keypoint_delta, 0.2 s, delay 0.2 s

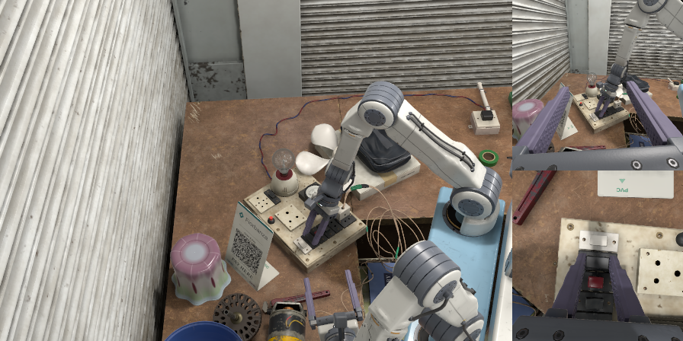R 59 1568 1101, -33 91 -24, -60 0 80, 32. L 77 1233 747, -10 7 99, 99 -12 11, 80. Camera 1635, -5 75 66, 100 7 0

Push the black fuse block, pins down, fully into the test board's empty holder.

R500500500509500488491500512 L500500500
